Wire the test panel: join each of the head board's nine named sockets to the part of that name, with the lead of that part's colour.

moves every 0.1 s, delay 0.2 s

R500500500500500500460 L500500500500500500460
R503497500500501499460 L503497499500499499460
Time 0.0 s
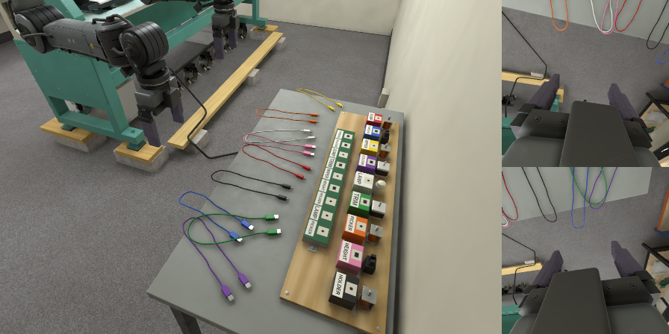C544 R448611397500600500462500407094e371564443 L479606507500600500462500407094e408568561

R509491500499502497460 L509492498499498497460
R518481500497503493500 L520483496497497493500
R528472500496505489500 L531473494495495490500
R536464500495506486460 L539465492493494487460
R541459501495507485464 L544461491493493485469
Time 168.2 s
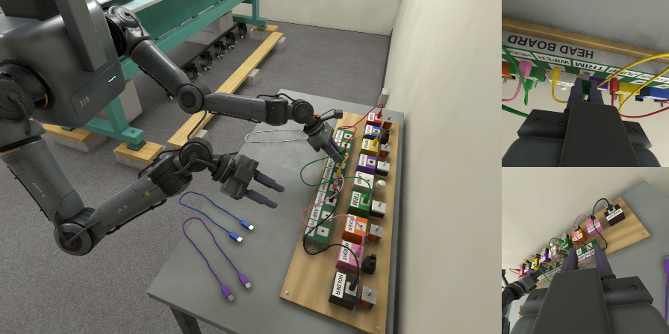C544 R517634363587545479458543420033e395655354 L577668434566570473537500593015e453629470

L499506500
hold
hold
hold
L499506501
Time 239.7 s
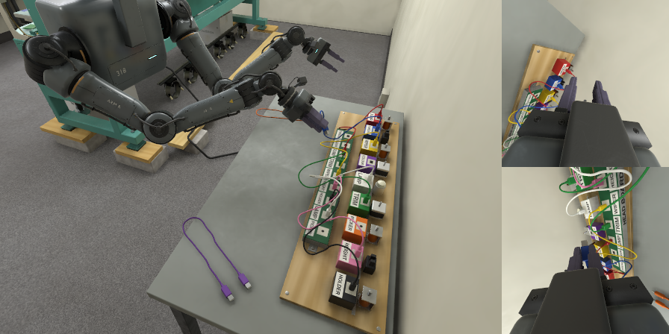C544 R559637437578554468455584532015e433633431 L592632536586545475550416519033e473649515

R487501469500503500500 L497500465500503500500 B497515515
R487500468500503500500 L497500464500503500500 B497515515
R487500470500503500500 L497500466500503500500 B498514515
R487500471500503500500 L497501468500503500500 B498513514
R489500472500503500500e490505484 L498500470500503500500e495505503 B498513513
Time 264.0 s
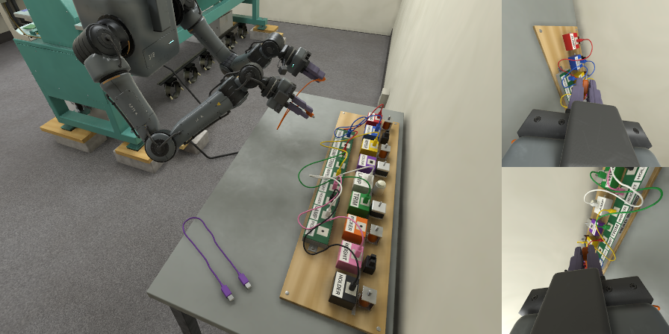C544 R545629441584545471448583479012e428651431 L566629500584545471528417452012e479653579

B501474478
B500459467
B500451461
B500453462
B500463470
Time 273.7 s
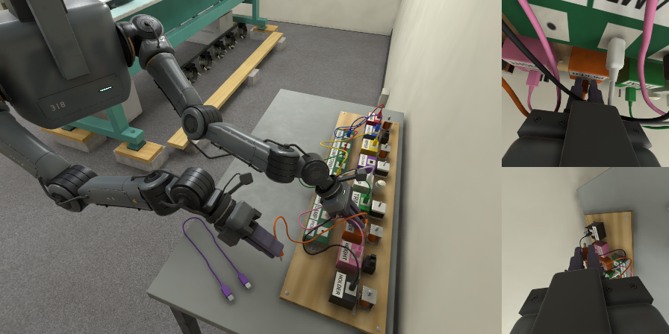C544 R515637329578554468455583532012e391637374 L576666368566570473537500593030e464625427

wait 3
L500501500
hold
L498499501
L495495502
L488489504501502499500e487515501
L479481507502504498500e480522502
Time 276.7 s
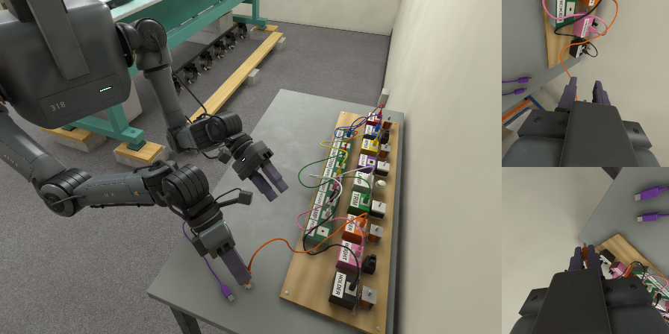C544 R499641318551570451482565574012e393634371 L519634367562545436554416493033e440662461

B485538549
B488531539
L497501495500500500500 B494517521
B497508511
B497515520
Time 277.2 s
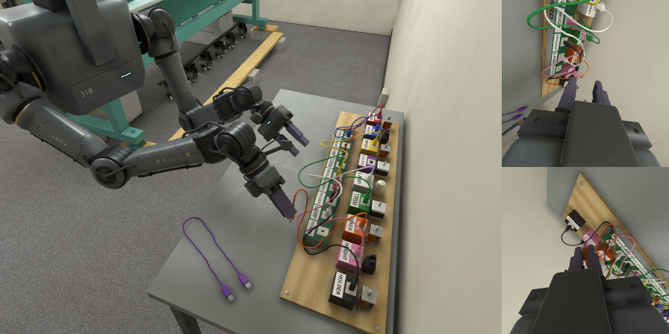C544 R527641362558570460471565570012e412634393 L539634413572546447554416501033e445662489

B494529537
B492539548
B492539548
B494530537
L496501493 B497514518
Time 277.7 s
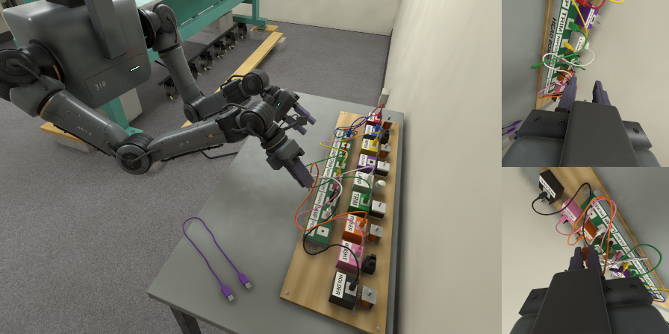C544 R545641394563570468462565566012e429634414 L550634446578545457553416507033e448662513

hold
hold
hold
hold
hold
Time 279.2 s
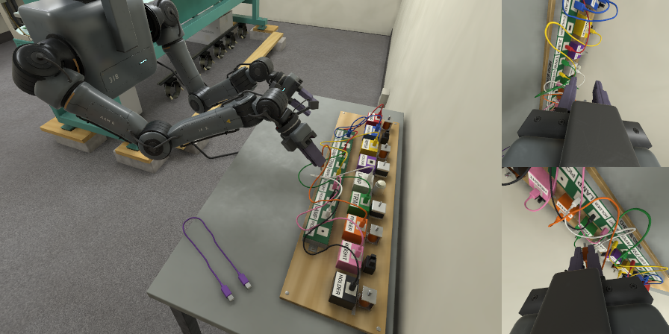C544 R550643398565570472477554581012e432635421 L553634459580546461546412490033e452662525

R499513455527528488500 L500500500527516486500
R500516458524525490500e506491499 L500500500527516486500
R500519465517519493500 L500499500527516486500e516493523
R500521472510512495500 L500499499527515487500
R500522483505506497500 L500500500525514488500
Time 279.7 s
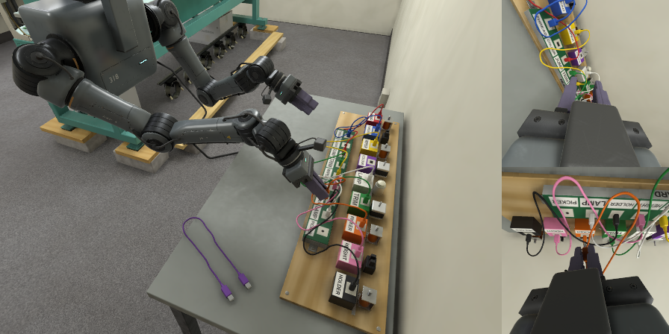C544 R550651374565571474530507595012e435630423 L553634459580545460512423437033e460660538

R499520490 L500501500522513489500
R499514495500500500500 L499500500516510492500
R500508498 L500500500510506495500
R500503500
hold
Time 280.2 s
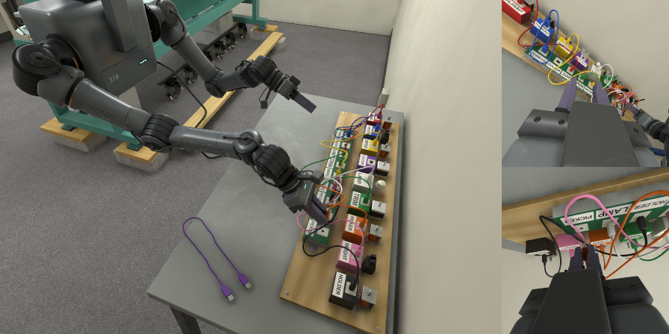C544 R550661367566570473538500593012e435630421 L553634459580545460482455412033e465656545

hold
hold
hold
R500503500
R500508500
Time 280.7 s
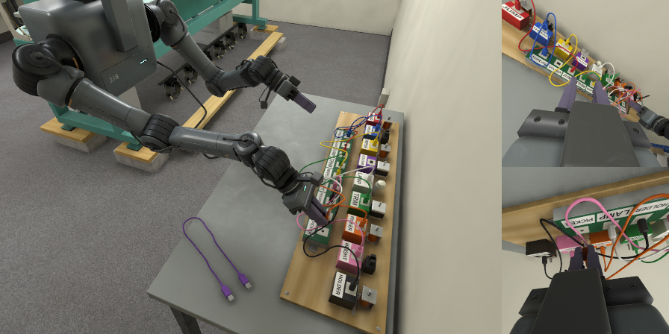C544 R550662367566570473538500593012e435631421 L553634459580545460480457412033e465656545

R499512500
R499514500
R499513500
R499510500
R500507500
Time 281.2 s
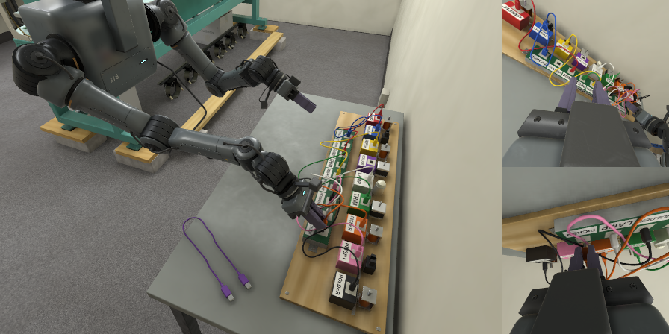C544 R550668367566570473538500593012e434632422 L553634459580545460480457412033e465656545

R500505500
R499505500
hold
hold
R499507501
R498511501
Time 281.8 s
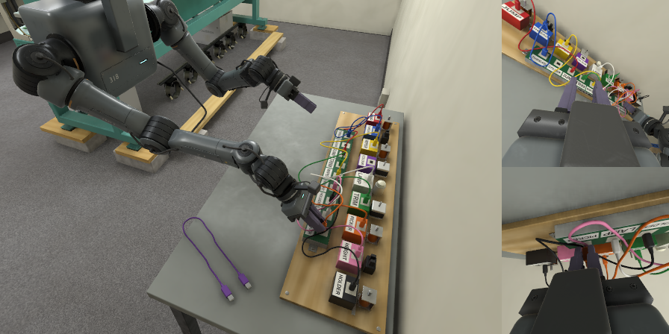C544 R550669366566570473538500593012e433632422 L553634459580545460480457412033e465656545

R496517502501499503500
R495523502502500504500
R494526503503500505500
R494529503
R493529503
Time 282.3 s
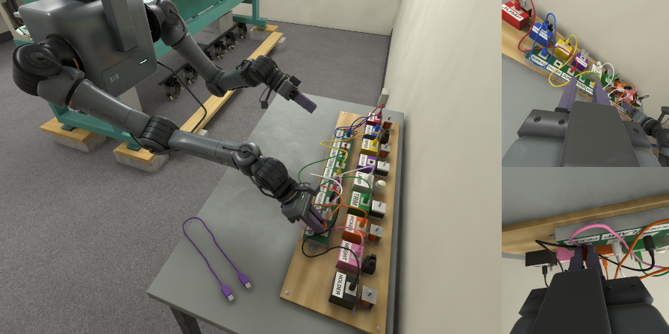C544 R550670366567569473537500593012e433633422 L553634459580545460480457412033e465656545

L498501502
hold
hold
R494526503
R495522503
R497516502502500504500
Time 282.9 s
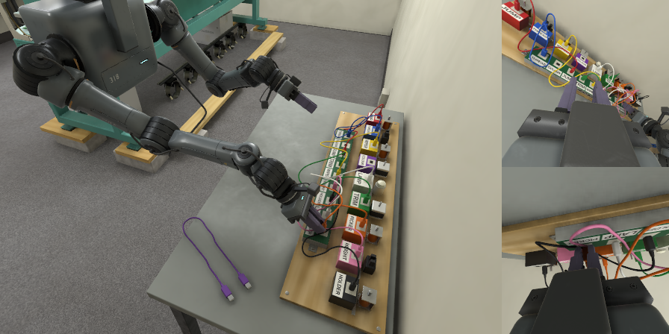C544 R550670366567569473537500593012e433633422 L554634459580545460480457412033e465656545

R498510501502500502500e500499494
R499506501501500501500e499500495
R500503501501500501510
R500503501501500501508
hold
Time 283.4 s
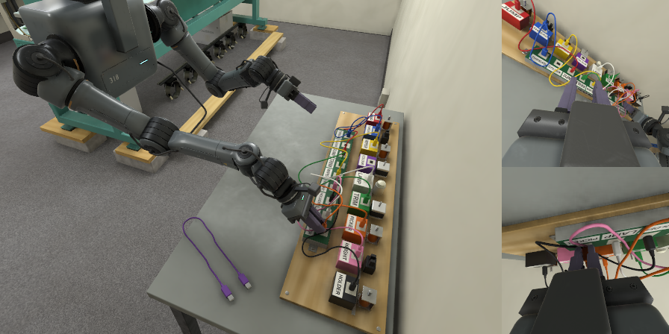C544 R550670366566570473537500593012e433633421 L553634459580545460480457412033e465656545

hold
hold
hold
hold
hold
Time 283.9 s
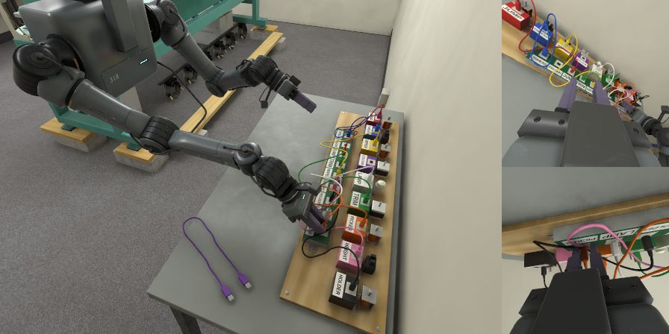C544 R550670367566570474537500593020e434632421 L553634459580545460480457412033e465656545

hold
hold
R499501498
R501498497
R502496497
R502495498
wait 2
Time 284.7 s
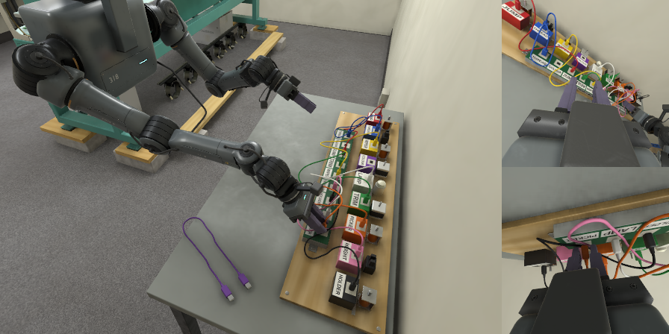C544 R551669366566571474537500593020e434631420 L553634459580545460480457412033e465656545

R500500500500500500480
hold
hold
hold
hold
hold
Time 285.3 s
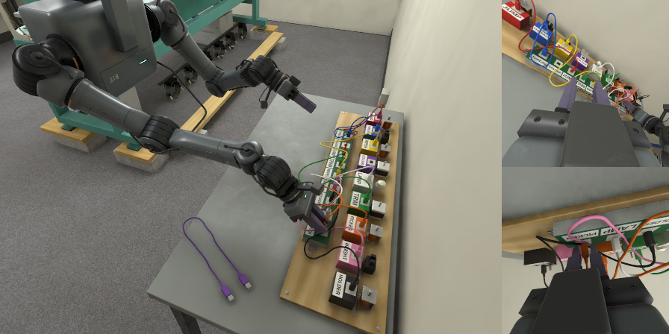C544 R551669366566571474537500593013e435630420 L553634459580545460480457412033e465656545

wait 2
R499503501
R498507501
R497514502501500502500
R496521502
R495526503502500504500
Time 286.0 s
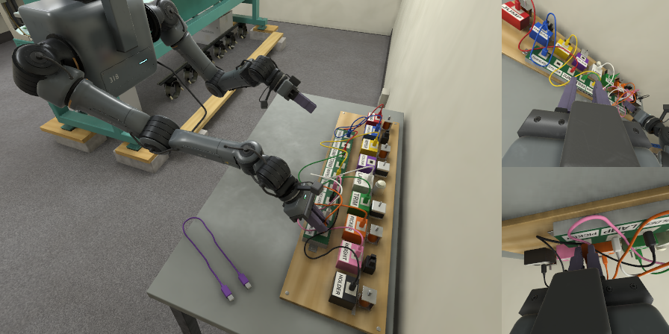C544 R551669366566570474537500593012e434631420 L553634459580545460480457412033e465656545

R494528503502500505500
R493529503
hold
hold
hold
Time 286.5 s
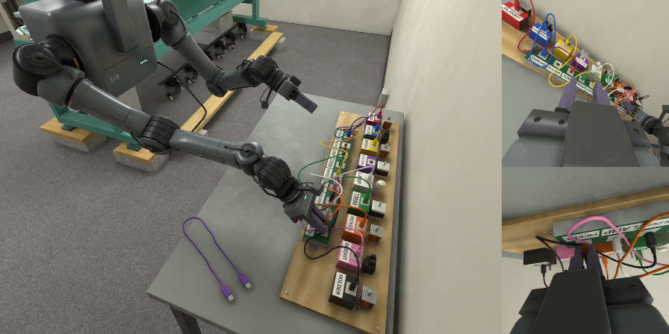C544 R551669366567570473537500593012e434631421 L554634459580545460480457412033e465656545

R494520503502501504500
R496513503502501503500
R497505502501500502500
R499499501501499501500
R499498501
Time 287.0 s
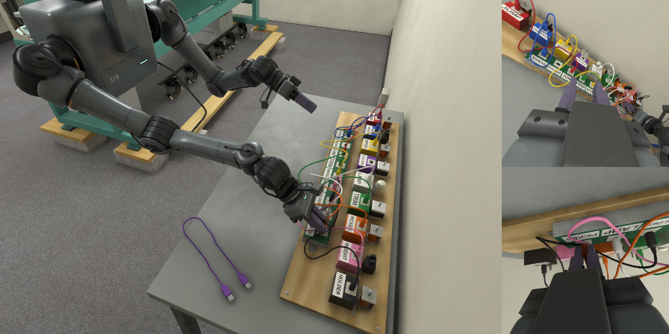C544 R551669366567570473538500593012e434631421 L553634459580545460480457412033e465656545

R499498501
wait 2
R499498501500500500521
hold
R499499501
hold
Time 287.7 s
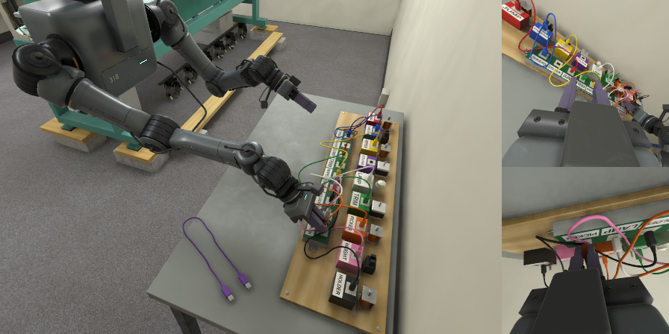C544 R551669366566570474537500593012e435630420 L553634459580545460480457412033e465656545

hold
hold
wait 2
R500501500
R500502500
R499501500
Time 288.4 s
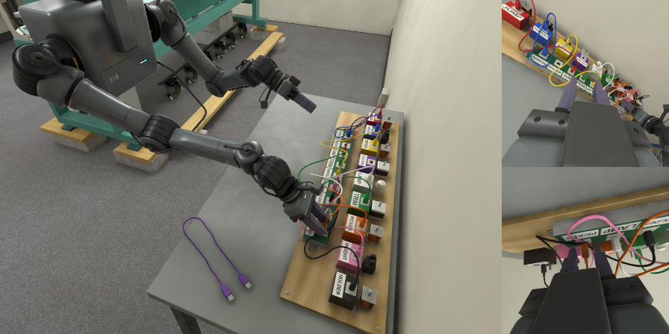C544 R551669366566570474537500593033e435630420 L553634459580545460480457412033e465656545

R496496501
R492491504
R484485507e490516510
R476477510
R468473511498499501500
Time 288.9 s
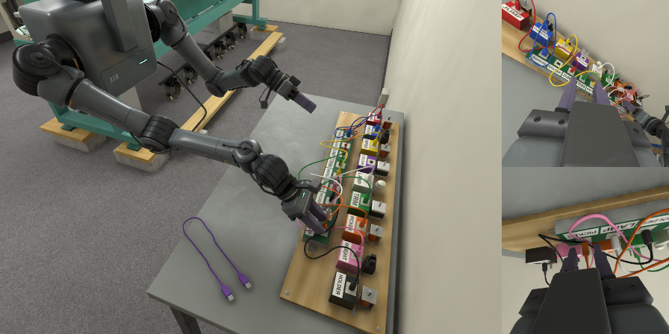C544 R548666367566570474537499593033e432635424 L553634459580545460480457412033e465656545

R464471511496497502500
R465476507488491504500 L498501496501501500500
R468482501479483507500e472526479 L496501490502502500500
R471490493470475512500e468524467 L493503479504504499500
R475494486463470515500e467520463 L489505468505507498500
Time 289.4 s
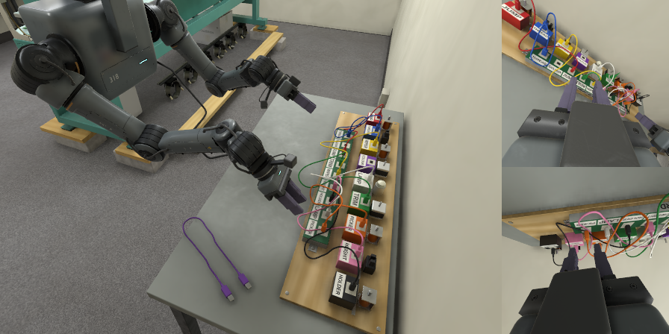C544 R530652372566569471527514595033e420648423 L553634458579546460479458412033e466655544

R477496483460468517500 L486507460506509498500
R477498484459468519500 L483507454507510498500
R477498484459469521500 L482507452508511497500
R477497483459470522500 L482507451508511497500
R477497484460471524500 L483507452507511497500
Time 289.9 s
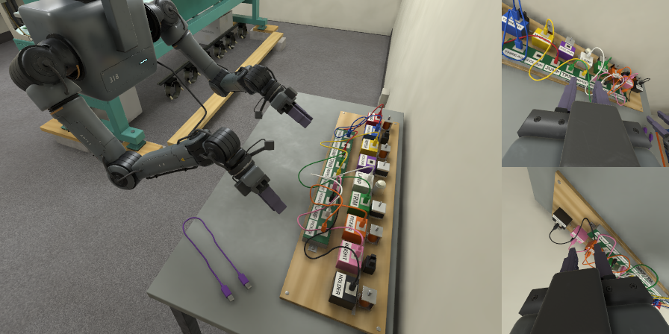C544 R517649365565564460464573558033e402655401 L545637437574548453465469412033e472651536

R478497484460471525500 L482508452507512497500
R478497484461472527500 L482508452507512497500e506489472
R477497485462473528500 L482507452507511497500
R479496485465476527500e477478464 L483507453507511496500
R482498487469480525500 L482508453507511496500
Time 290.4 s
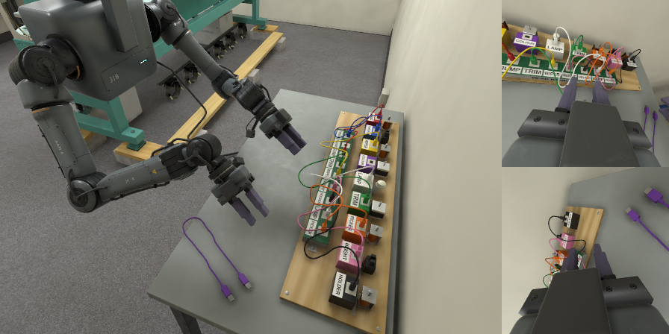C544 R504647356561558446421552467033e385649378 L536642410566551445445485418033e476644520

R487498490478485519500 L484507457506511497500
R492499495487491512500 L486505462505510497500
R497500499495496506500 L490504473504507497500
R500500500499499502500 L493503484503504499500
L497501493
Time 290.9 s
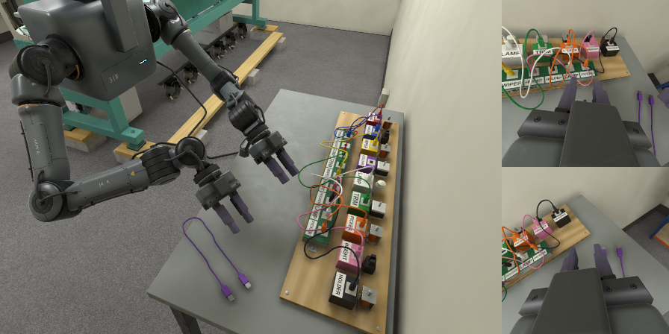C544 R496646350558554439427500431033e379641367 L527645386559553439429498430033e475637505

hold
hold
R500500500
L501500501
R500500500501501499500 L502499506
R502500501504502496491 L505498514
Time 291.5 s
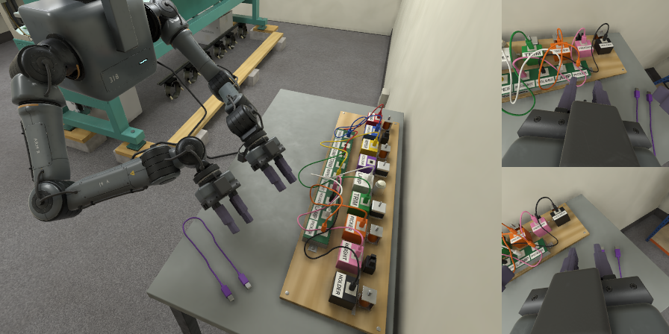C544 R496646351558554439427500431033e379641368 L526646384558554439427500431033e475637503

R507500505511507491500 L509497527
R512500509518512485500 L513495537
R517500512526518478500 L517493545e502514532
R520499513532522474500 L518492549
R522499514536525473500 L518492550
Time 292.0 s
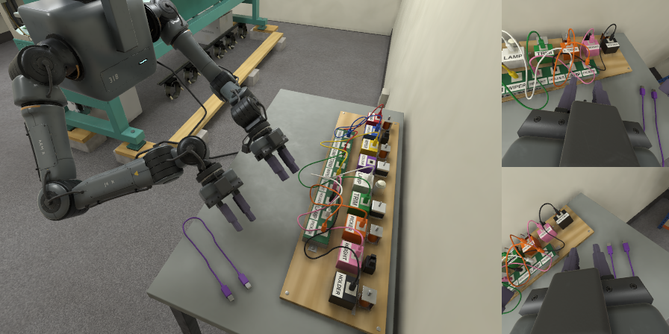C544 R500646353559557443421527445024e384647375 L531644397558554439427500431033e476643515

R522500515537526473500 L517493549
R522499515537527475500 L517493546
R522499514537527477500 L515494540
R522499514538528478500e529500533 L511496528e497504511
R522499515538529479500 L506497517
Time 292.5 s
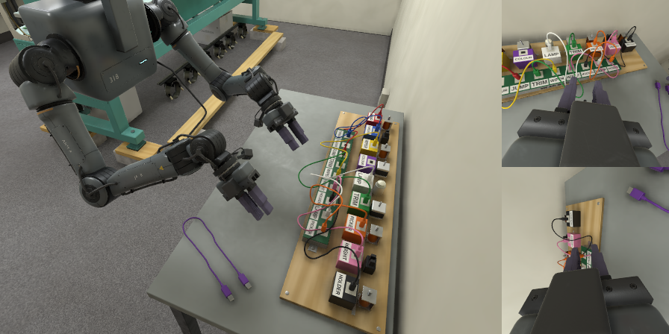C544 R512645361564563455441577524024e400655397 L540640424558554439427500431033e471650527

R522498514538530481500 L503498508
R522499514538530483500
R522499514537530484500
R521501513535529486500
R521506509528524490500
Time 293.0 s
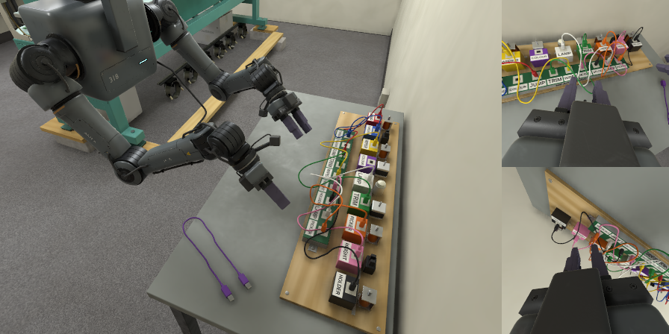C544 R525645369566568467502542591024e417649416 L542638431558554439427500431033e471651528

R521511504520517493500e519483518
R520518498512510496500
R519522494504504499500
R518522494
R516520493
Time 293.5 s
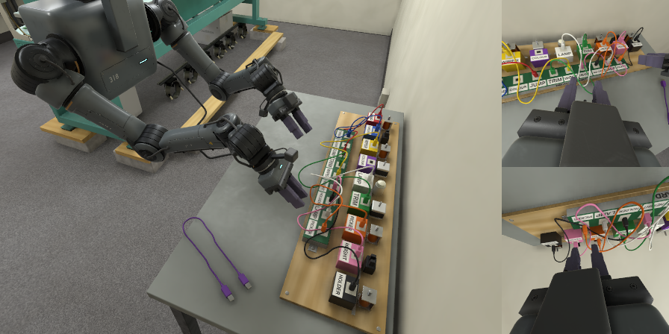C544 R536652372565571474538500593024e428640426 L542638431558554439427500431033e471650528

R511514495
R506509497
hold
hold
hold
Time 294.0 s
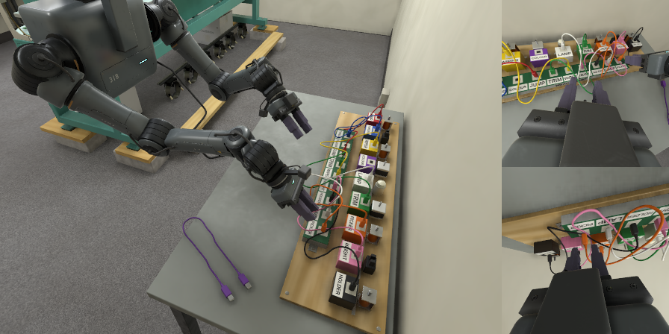C544 R543660369565571473538500593024e430637425 L542638431558554439427500431033e471650528

R500500500501500500500
hold
hold
hold
hold
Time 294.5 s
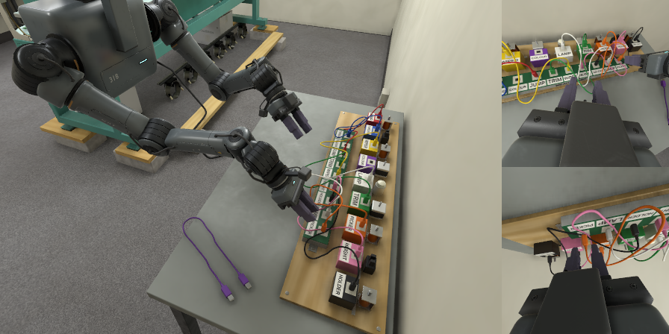C544 R543660369565571474538500593024e430637425 L542638431558554439427500431033e471650528

R500500499
hold
R499500499
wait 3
R503502499
R506505498
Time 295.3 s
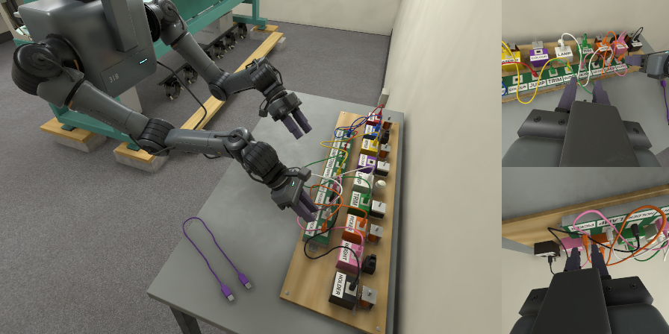C544 R543660369565571474538500593024e430637425 L542638431558554439427500431033e471650528

R509509496
R511513495
R512513495
R512513495
R509510497
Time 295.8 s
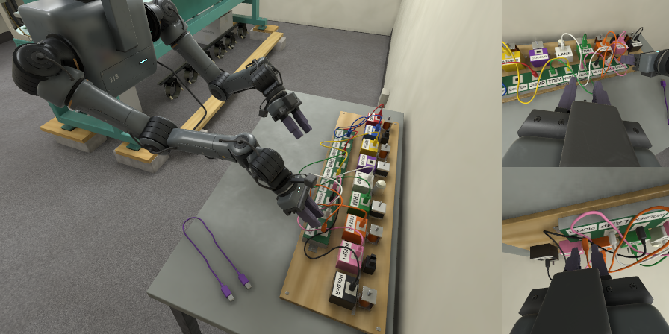C544 R548665367565571474538500593024e433633423 L542638431558554439427500431033e471650528

R506506498
R503503499
hold
hold
R500500500500500500476
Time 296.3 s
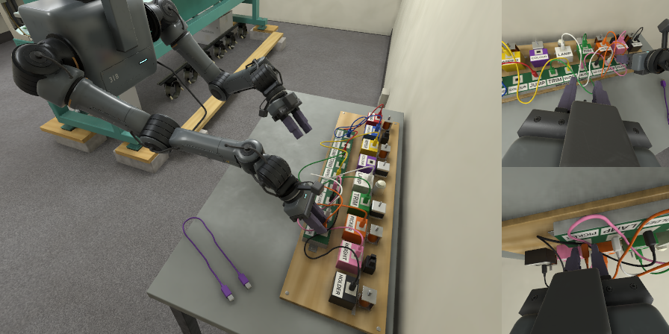C544 R551669366565571474538500593024e435630420 L542638431558554439427500431033e471650528

hold
hold
hold
hold
hold
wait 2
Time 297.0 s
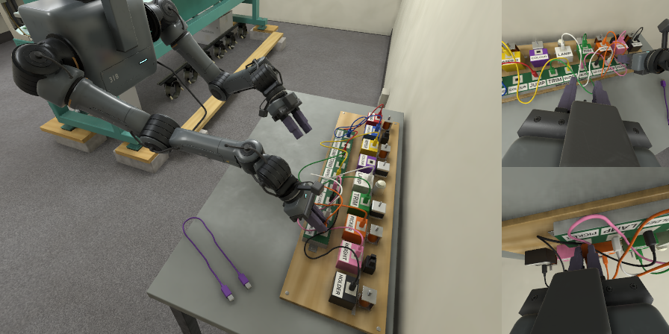C544 R551669366565571474538500593012e435630420 L542638431558554439427500431033e471650528

R500498500
R500495500
R501491499
R501487499
R501484499
R500485501
R500483501e500500498
R499481500
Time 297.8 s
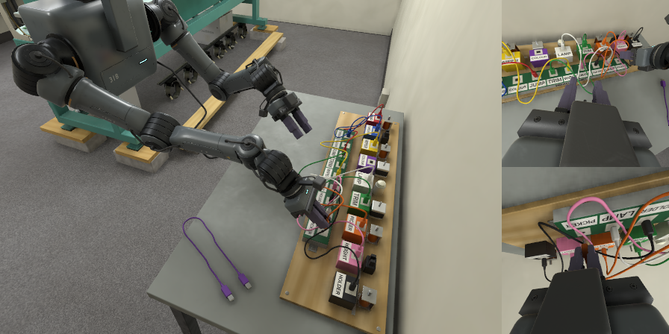C544 R551662366565571474538500593012e436628420 L542638431558554439427500431033e471650528

R499481500
R500483500
R500490500
R500495500
R500498500
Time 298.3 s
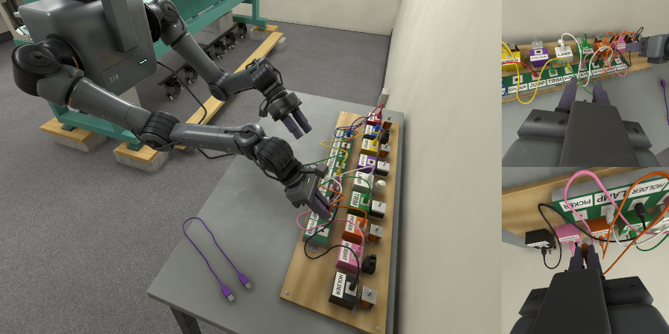C544 R551653366565571474538500593012e436627420 L542638431558554439427500431033e471651528

R500499500
hold
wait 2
R501504504
R501508507
R502511510
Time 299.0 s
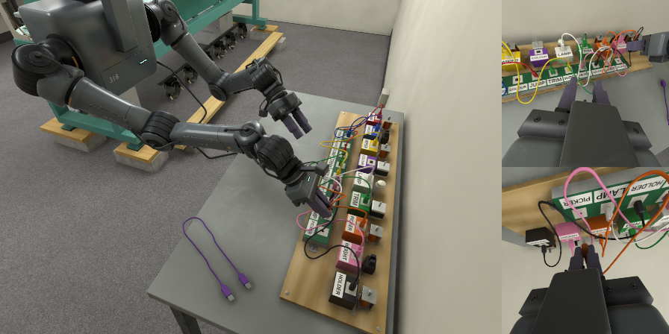C544 R551653366565571474538500593012e436627420 L542638431558554439427500431033e471651528

R502513512
R502515508
R501517503
R500517501
R499516500
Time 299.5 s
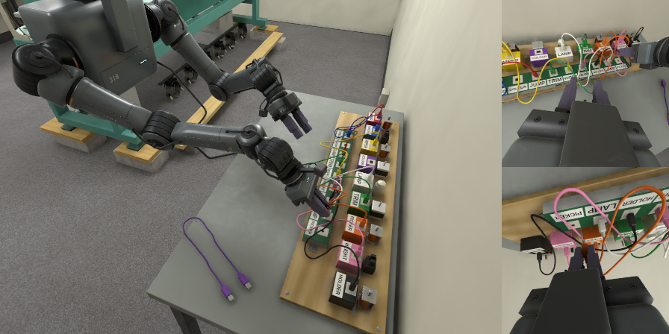C544 R552660371565571474538500593012e436629423 L542638431558554439427500431033e471651528

R499512499
R500508499
R500504496
R498501493
R498500491
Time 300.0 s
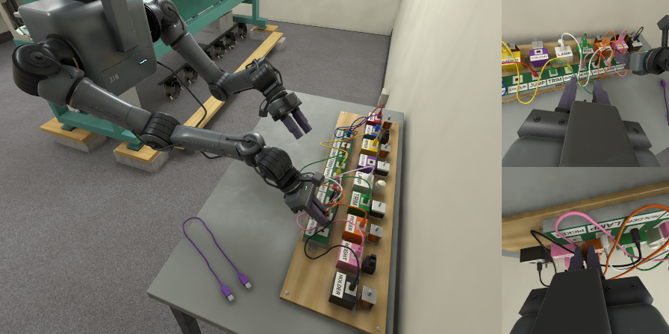C544 R552667371565571474538500593012e435630422 L542638431558554439427500431033e471651528

R498500492
R498499493
R499499495
hold
hold
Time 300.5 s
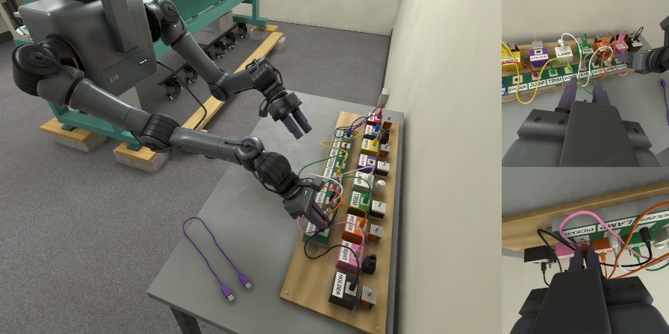C544 R551667366565571474538500593012e435630421 L542638431558554439427500431033e471651528

R500500500
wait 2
R500502500
R500504500
R500505500
R500506500
R499505500500500500500
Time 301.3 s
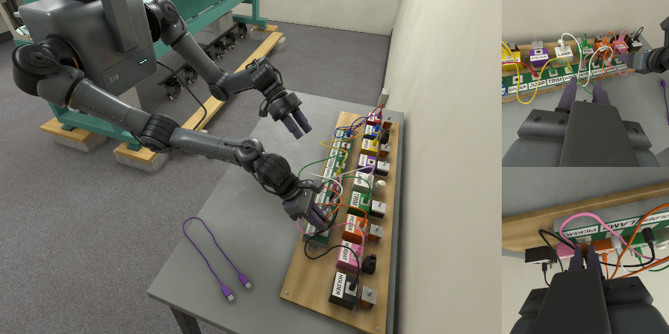C544 R551667366566571474538500593012e435630421 L542638431558554439427500431033e471651528

hold
hold
R498507501
R498511501
R497517501501500503500
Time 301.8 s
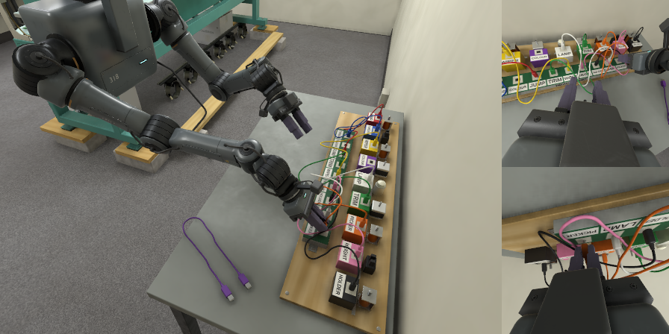C544 R551668366566570473538500593012e434631421 L543638431558554439427500431033e471651528

R495523502501500504500
R494525502502500504500
R494526502502501505500
R493527502
hold
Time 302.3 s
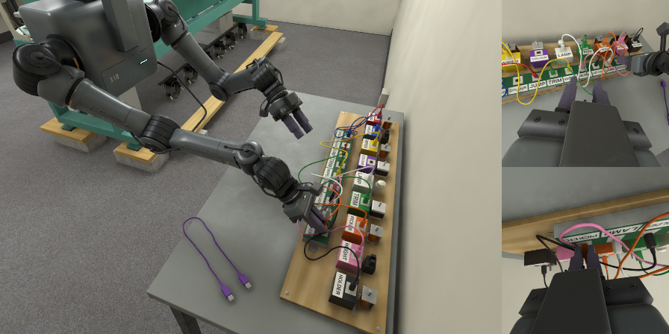C544 R551669366566570473537500593012e434631421 L543638431558554439427500431033e471651528

R493527502503500505500
hold
hold
R495520502502501504500e500498492
R496512501502501503500e500498493
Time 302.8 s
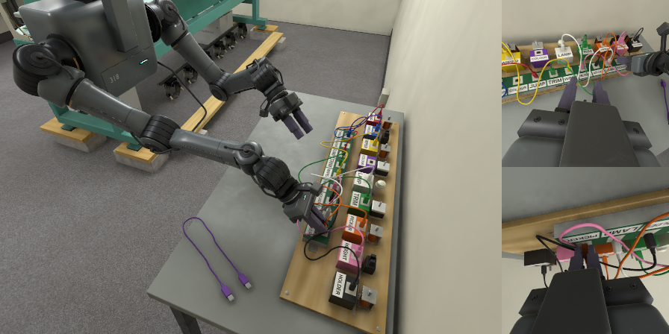C544 R551670366566570474537500593012e434631421 L543638431558554439427500431033e471651528

R498505500501500502500
R499499500500500501500
R500498500
hold
hold
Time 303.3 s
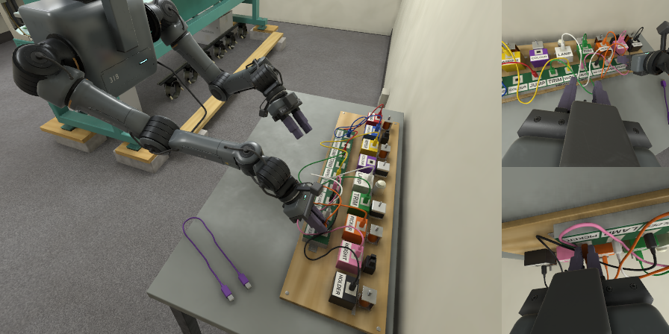C544 R551670366566570473537500593012e434631420 L542638431558554439427500431033e471651528

R500498500500500500521
hold
hold
hold
R499502500
hold
